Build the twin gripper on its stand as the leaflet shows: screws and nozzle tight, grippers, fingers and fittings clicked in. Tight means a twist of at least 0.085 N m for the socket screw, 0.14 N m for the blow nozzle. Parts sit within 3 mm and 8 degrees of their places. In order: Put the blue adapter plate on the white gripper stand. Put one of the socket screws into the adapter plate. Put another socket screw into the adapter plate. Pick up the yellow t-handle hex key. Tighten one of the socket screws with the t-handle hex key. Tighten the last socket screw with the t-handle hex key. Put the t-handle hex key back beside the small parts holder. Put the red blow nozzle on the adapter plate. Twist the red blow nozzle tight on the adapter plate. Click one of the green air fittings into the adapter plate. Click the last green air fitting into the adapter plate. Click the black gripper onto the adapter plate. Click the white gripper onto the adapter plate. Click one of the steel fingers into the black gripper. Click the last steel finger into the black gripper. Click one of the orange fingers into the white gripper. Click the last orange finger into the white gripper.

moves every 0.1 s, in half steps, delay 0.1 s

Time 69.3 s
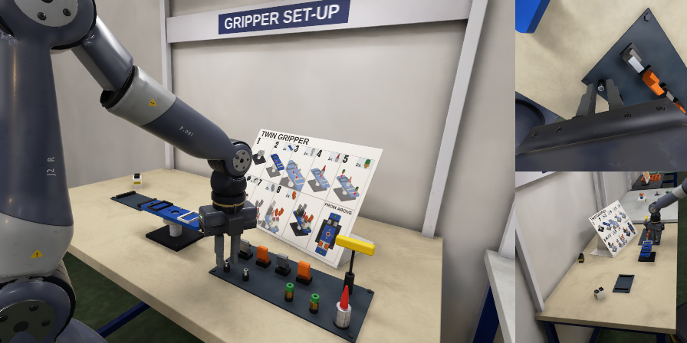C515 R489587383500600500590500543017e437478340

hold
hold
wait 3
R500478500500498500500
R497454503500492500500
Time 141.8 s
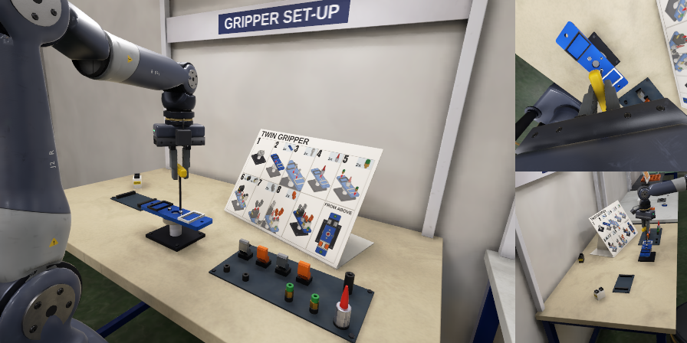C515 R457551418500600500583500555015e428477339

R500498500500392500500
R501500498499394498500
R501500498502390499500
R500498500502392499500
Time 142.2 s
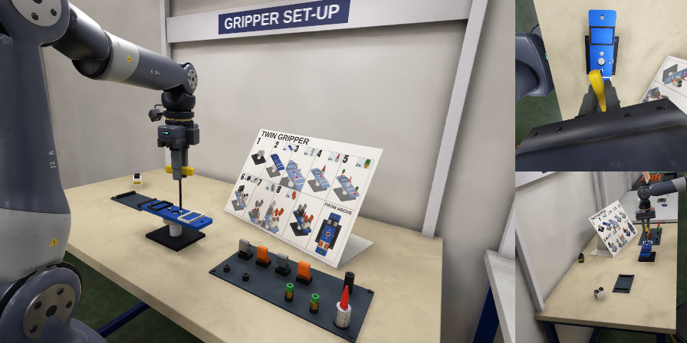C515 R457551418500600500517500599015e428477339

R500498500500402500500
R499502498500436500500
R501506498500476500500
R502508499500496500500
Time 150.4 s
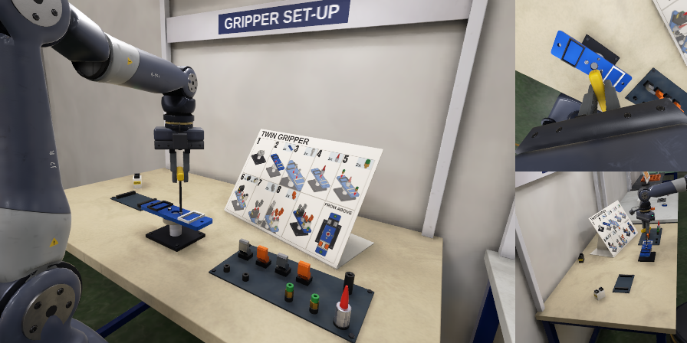C515 R457553418500600500599500517015e428477339

R500500500500602500500
R500500500501600502500
R500500500501600502500
R500500500501600502500
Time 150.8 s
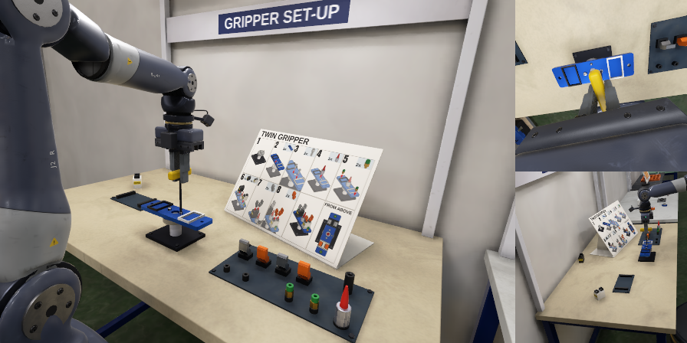C515 R457553418500600500584500445015e428477339

R499500498500600500500
R499500498502600499500
R500500500500600500500
R500500500501602502500
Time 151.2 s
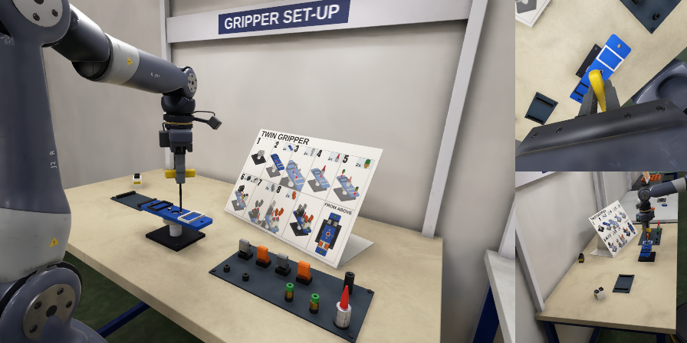C515 R457553418501600500524500403015e428477339

R500500500501600502500
R500500500502598499500
R500500500500600500500
R500500500501594502500
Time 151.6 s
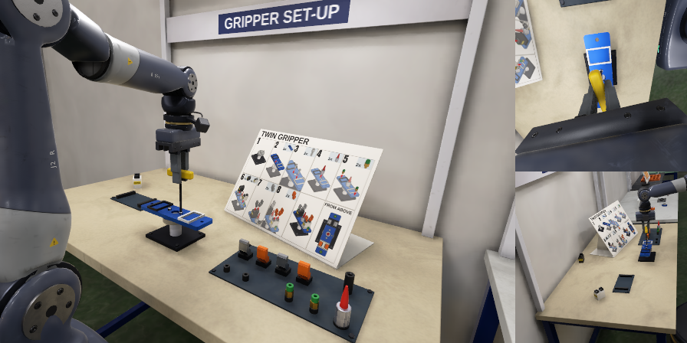C515 R457553418500600500451500413015e428477339

R500500500501558502500
R500500500502522499500
hold
hold
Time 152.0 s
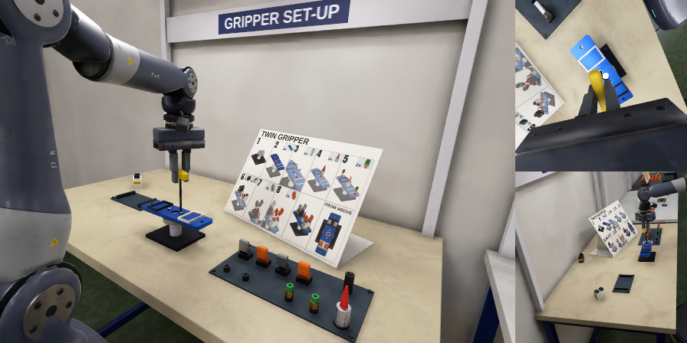C515 R457553418501600500418500443015e428477339

R500500500501524502500
R500500500501548502500
R500500500501558502500
R500500500502554499500
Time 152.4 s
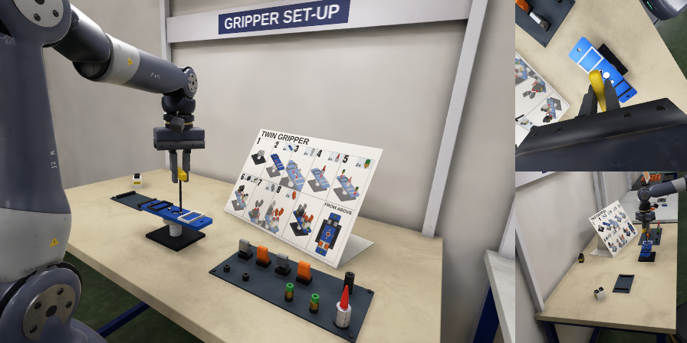C515 R457553418500600500409500458015e428477340

R500500500502532499500
hold
hold
R500500500501536502500
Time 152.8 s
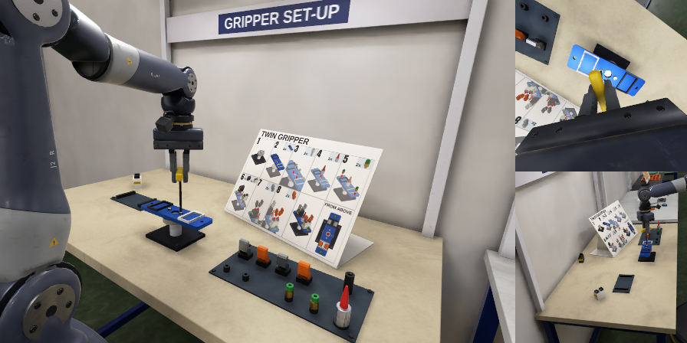C515 R457553418500600500402500483015e428477339

R500500500501566502500
R500494500502550499500
R500486500502512499500
R500486500502462501500
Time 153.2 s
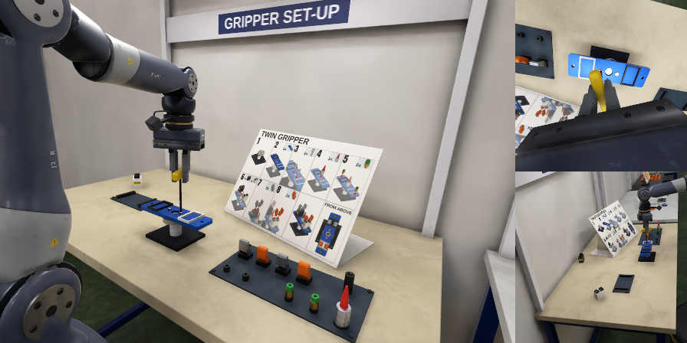C515 R457553418500600500401500514015e428477339

R500486500502424501500
R501494498500406500500
R501500498500404500500
R499500498500404500500
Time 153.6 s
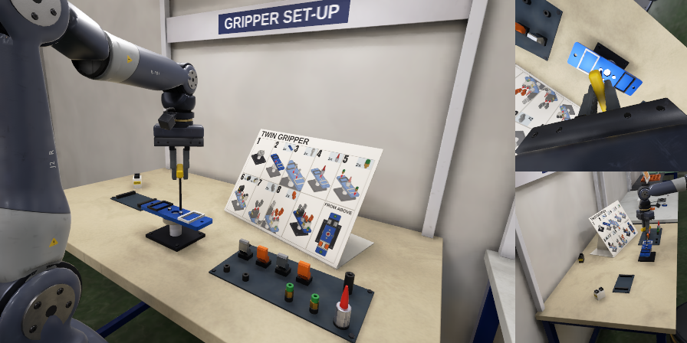C515 R457551418500600500409500459015e428477339

R499500498500412500500
R501502498500442500500
R501506498500480500500
R501508498
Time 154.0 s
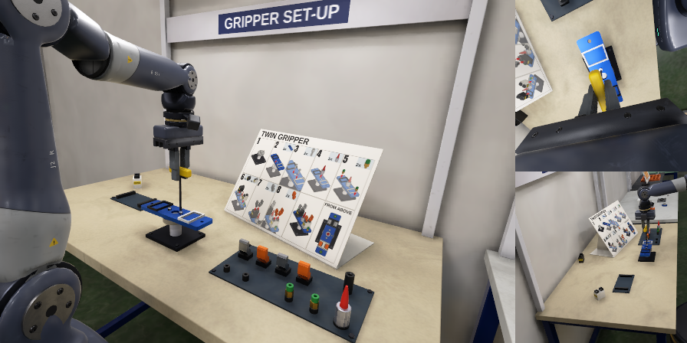C515 R457552418500600500441500420015e428477339

R500508500
R500506500
hold
hold
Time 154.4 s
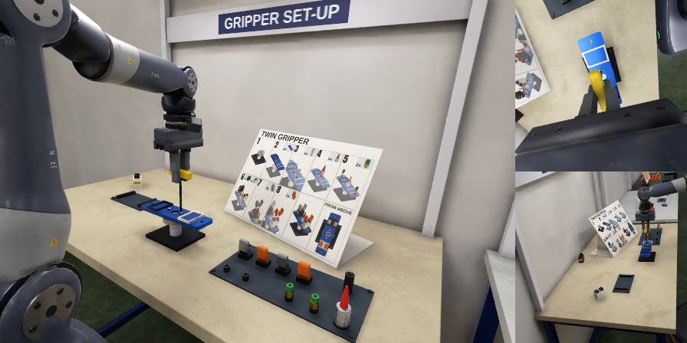C515 R457553418500600500441500419015e428477340

hold
R500500500502518499500
R500500500502532499500
R500500500501524502500
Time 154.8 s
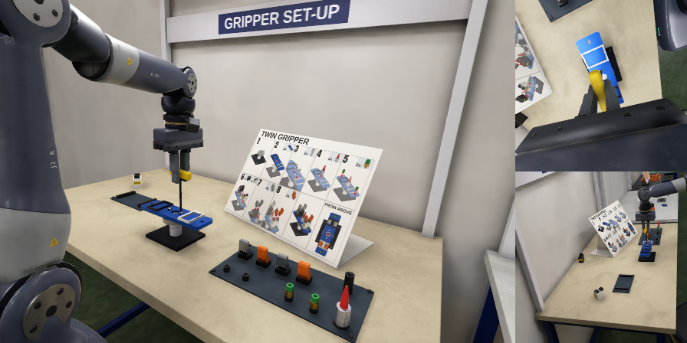C515 R457553418500600500434500424015e428477339

hold
hold
R499500498502526499500
R499500498502550499500
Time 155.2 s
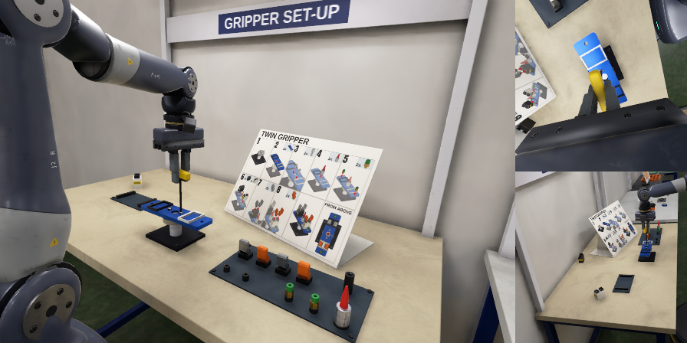C515 R457553418500600500425500434015e428477339

R502502499501560502500
R502502499501556502500
R500502500500536500500
hold
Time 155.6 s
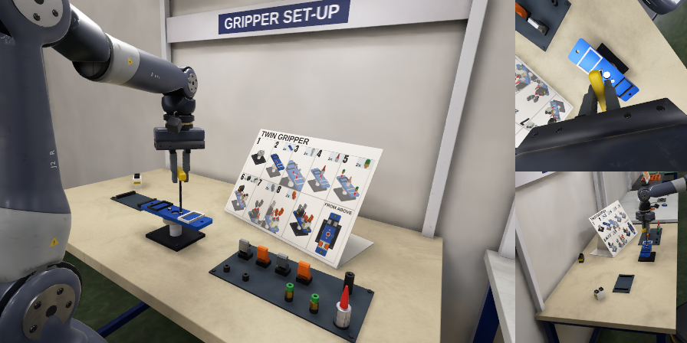C515 R457553418500600500407500463015e428477339

hold
hold
R502502499501490502500
R501498498501476502500
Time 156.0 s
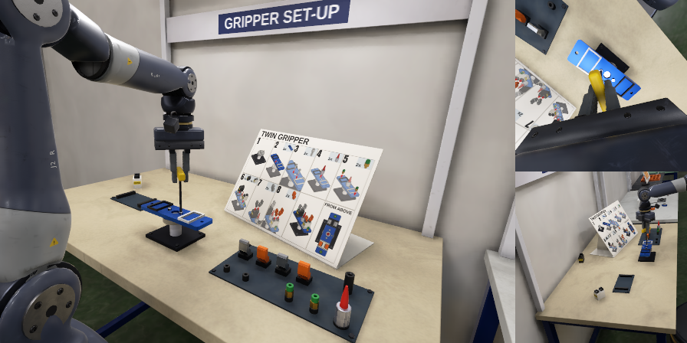C515 R457553418500600500407500464015e428477339

R505484496500474500500
R514468492500472500500
R537468479500450500500
R561480467502424499500
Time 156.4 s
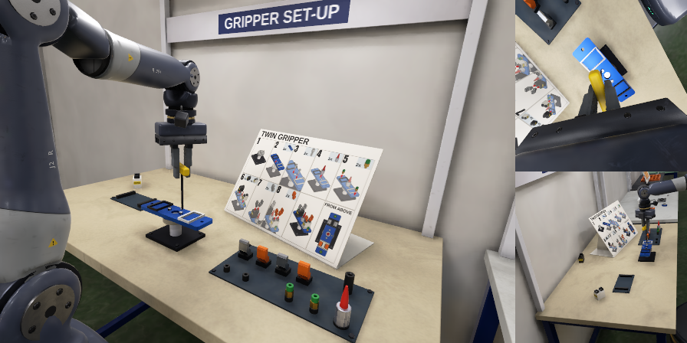C515 R461548416500600500421500439015e428477338

R581494456502408499500
R590502451499400498500
R596506449499394498500
R596506451499394498500
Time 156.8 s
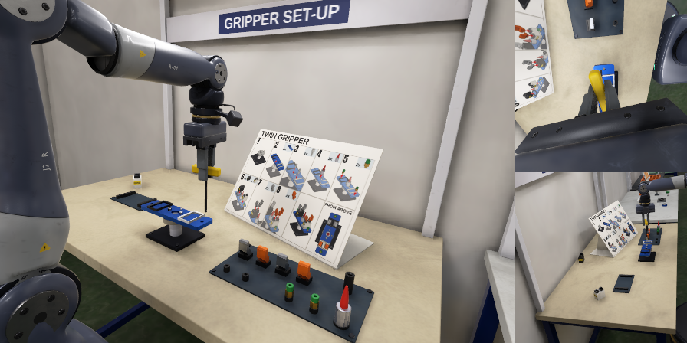C515 R476548407500600501471500404015e430477337

R597506449499394498500
R594506450499396498500
R596508449502394499500
R596508449502396499500
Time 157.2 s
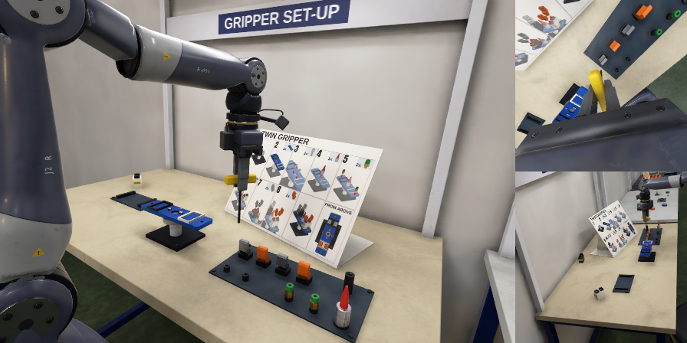C515 R497550396499600501548501412015e435477339

R596510449499396498500
R594510452499396496500
R594512452501396498500
R594512450501394498500
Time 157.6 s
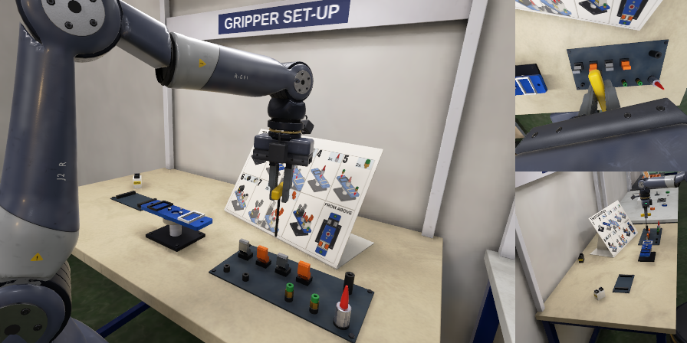C515 R518552386499600501596501471015e445479342

R594514450499394498500
R594516452499396498500
R591518455501398498500
R581518457501404498500
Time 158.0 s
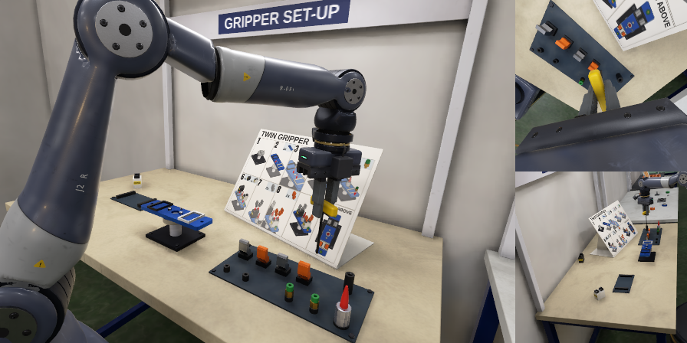C515 R538555375499600501589501546015e459484343

R563514465501426498500
R543510477499454498500
R522504489499478498500
hold
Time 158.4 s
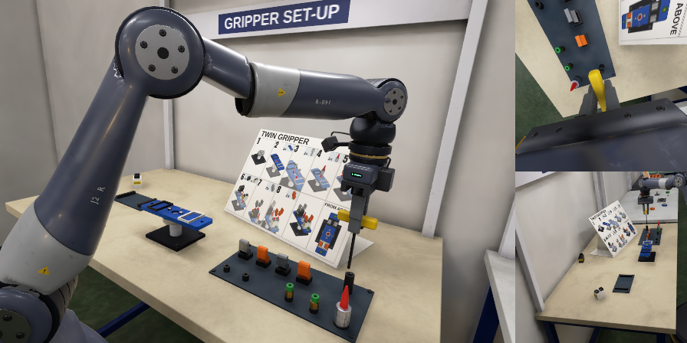C515 R551558368499600500558500582015e470489343

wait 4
R498498501
hold
hold
R498498499
hold
R498500499
R498506499
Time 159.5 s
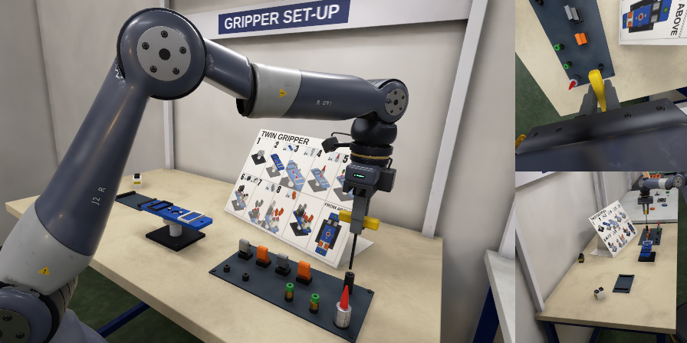C515 R551558368500600500557500582015e470490343

R500512500
R500516500
R498516499
R498510499
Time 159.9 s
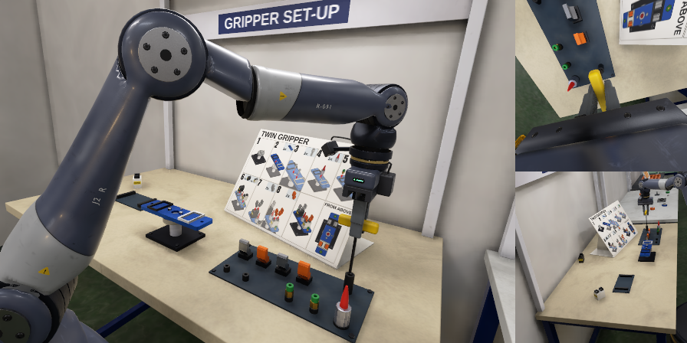C515 R551561368500600500557500582015e471490343

hold
hold
hold
R498516501
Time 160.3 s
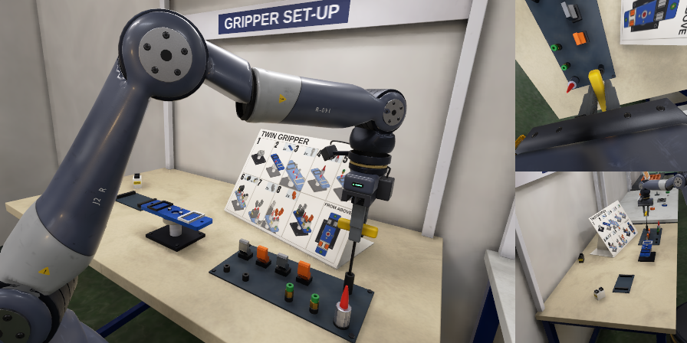C515 R551562368500600500557500582015e471490343

R498534499
R498542499
R498538499
R498522501
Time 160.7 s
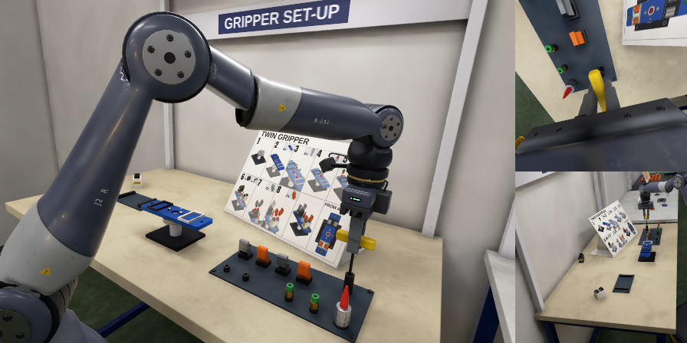C515 R551569368500600500557500582015e471490344

hold
hold
R498498499500500500513
hold
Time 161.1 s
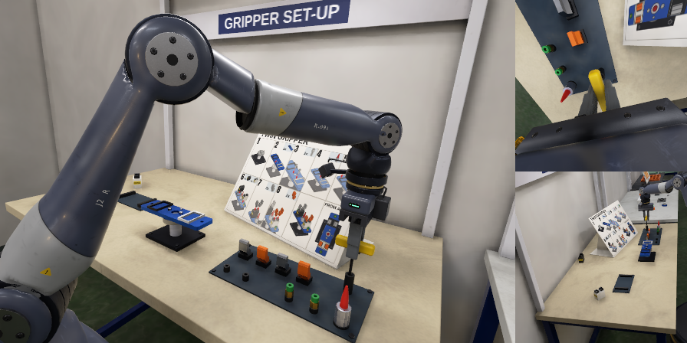C515 R551571368500600500557500582020e472491344

hold
R500500500
hold
hold
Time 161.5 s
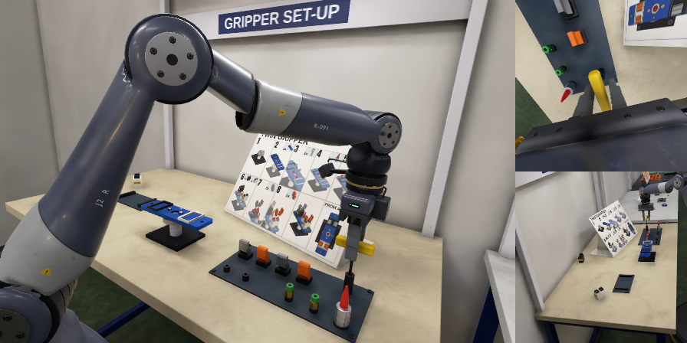C515 R551571368500600500557500582028e472491344

hold
hold
hold
R498474499
R496450495500498500514
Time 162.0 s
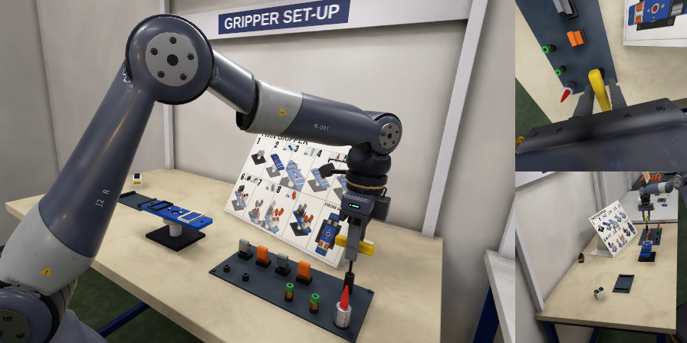C515 R551571368500600500557500582028e472491344

R490442480500494500500
R479454458500488500500
R468482432500482500500
R459520418500478500500
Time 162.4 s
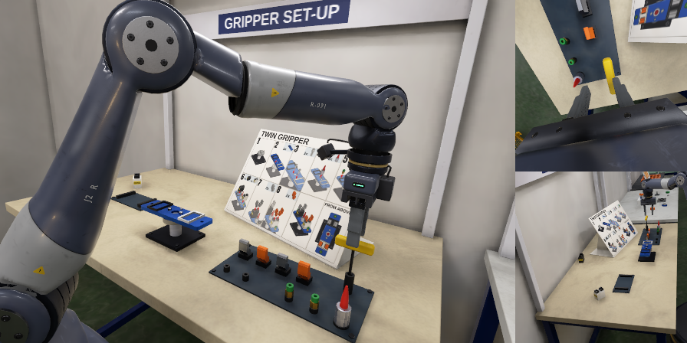C515 R548560362500600500551500586042e468488341

R464560425500478500500
R474584447500478500500
R486584473500482500500
R495564491499488498500
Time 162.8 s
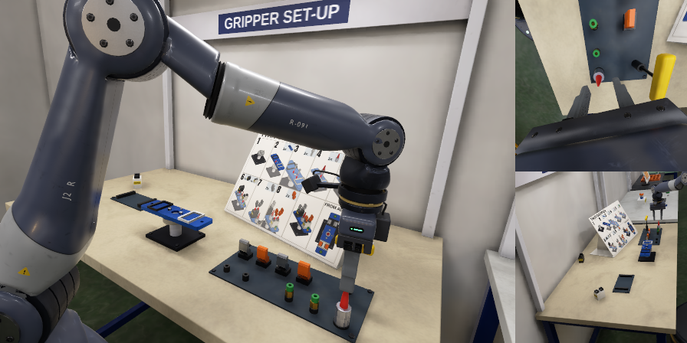C515 R541574348500600501537500593042e463485336

R498536499
hold
hold
R500498500
hold
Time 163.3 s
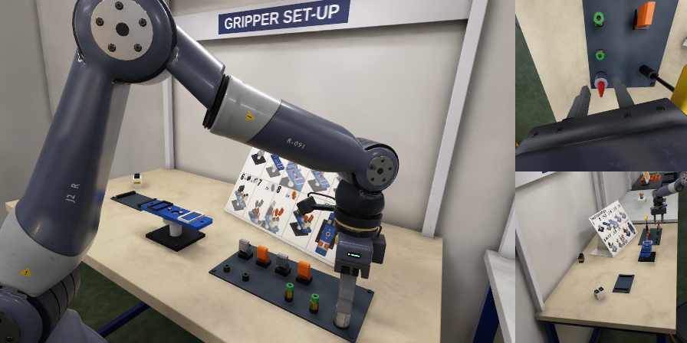C515 R541580348500600500533500594042e465485336

hold
R499518498
R499534498499500502500
R498536499
R498530501
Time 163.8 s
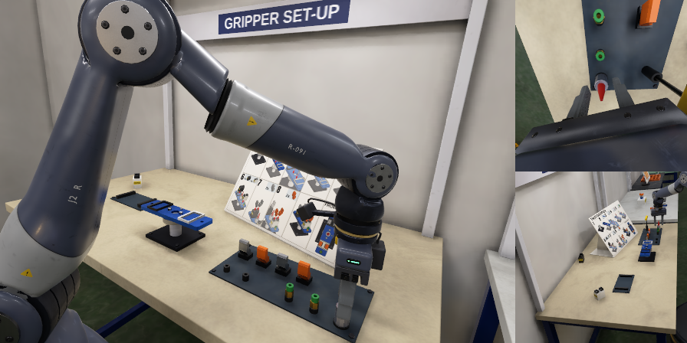C515 R541584347500600500533500594042e466486336

R498516501
R500504500
hold
R500498500499500498460
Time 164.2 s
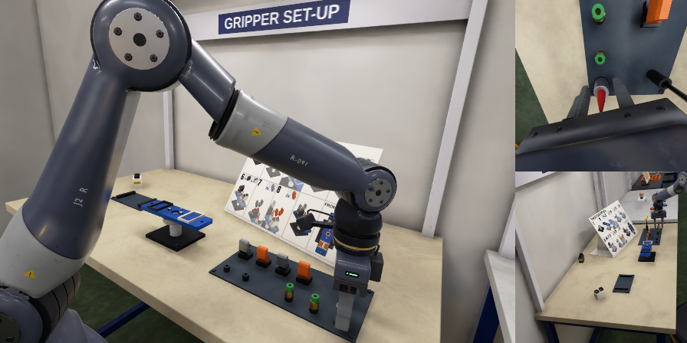C515 R541588348499600500533501594042e468487336

R500500500499500498460
R498500501500500500460
hold
hold
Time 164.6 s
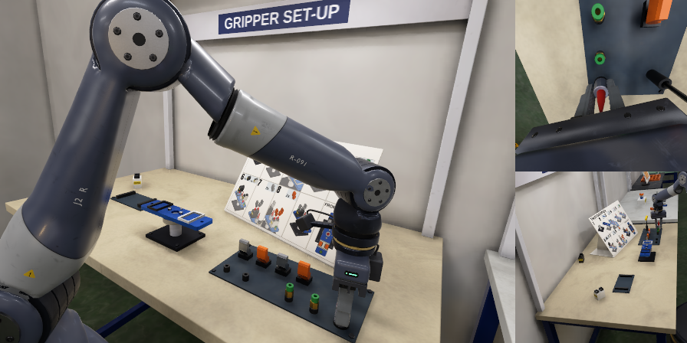C515 R541588348500600499533501594024e468487336

hold
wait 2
R496476501500498500500
R490454507500492500500
R466444527500482500500
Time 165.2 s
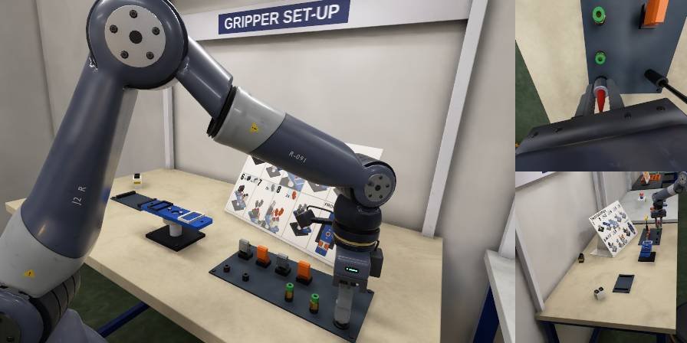C515 R540584348500600499531501595023e465486336

R443446546500472500500
R424460562500466500500
R414474571501462502500
R407482575502458501500
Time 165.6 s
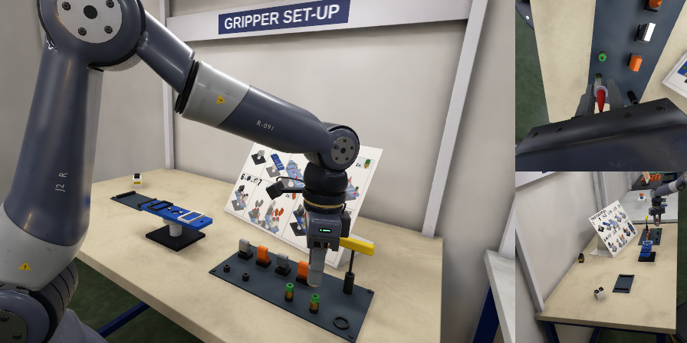C515 R528575359500600499511501599023e455482337

R407484575502458501500
R407486575501460502500
R407488575501460502500
R407486575502458501500
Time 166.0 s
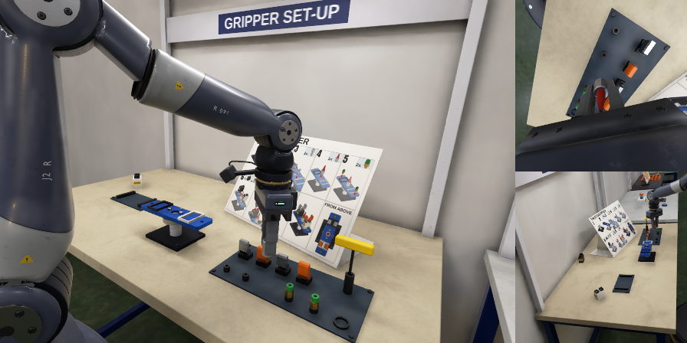C515 R505572377500600499476501597023e439478338

R409486574502460501500
R409486574501460502500
R409486574501460502500
R409486574501460502500
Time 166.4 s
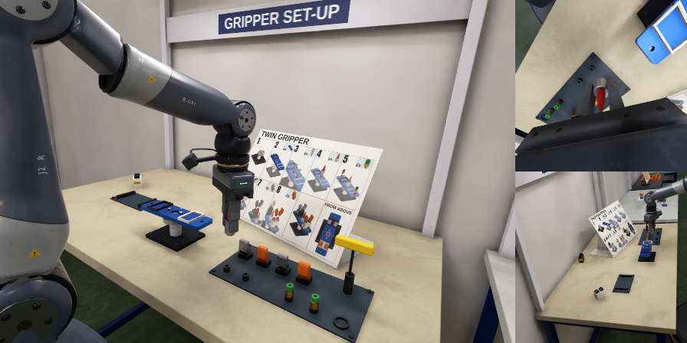C515 R488569391500600499452501587023e433477337

R409486574502460501500
R410486576502458501500
R411486574501458502500
R413488573501460502500
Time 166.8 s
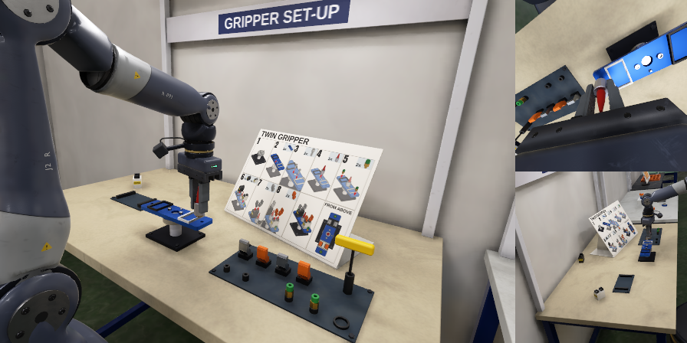C515 R466566409500600499425501566023e430477339

R422492567501464502500
R443506548501472502500
R467520529502482501500
R485516513502492501500
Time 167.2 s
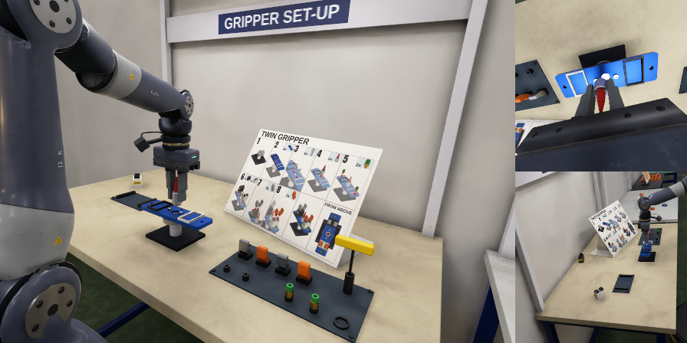C515 R453566420500600499413501549023e429477344

hold
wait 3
R502500499
R504500499
hold
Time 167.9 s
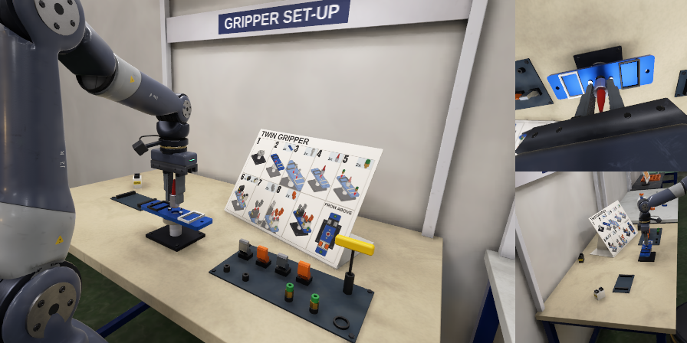C515 R452568421500600500412500548023e430478345

hold
hold
R501510498
R499520496
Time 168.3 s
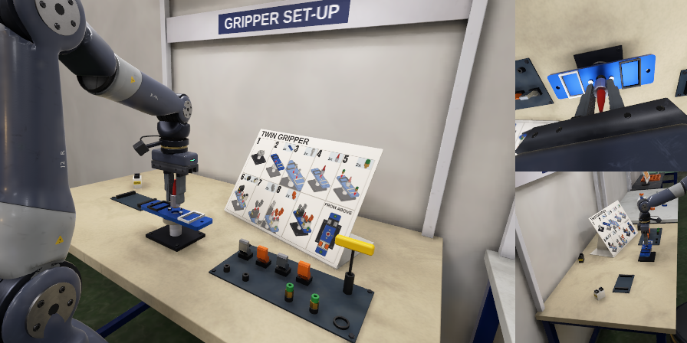C515 R453569421500600500412500548023e430478345

R499520498
R499514498
hold
R502504499500500500500
